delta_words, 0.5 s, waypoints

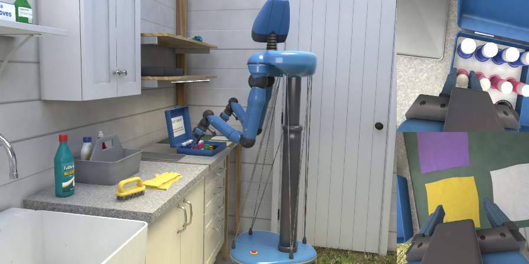R 174 426 3301, -42 90 11, 26 0 96, 94. L -25 476 2785, -41 90 13, 31 0 95, 30. Base. Camera 538, 0 14 99, 100 -1 0

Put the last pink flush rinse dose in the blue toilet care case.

R tipaway 0 L down 2 close 5 B500500500
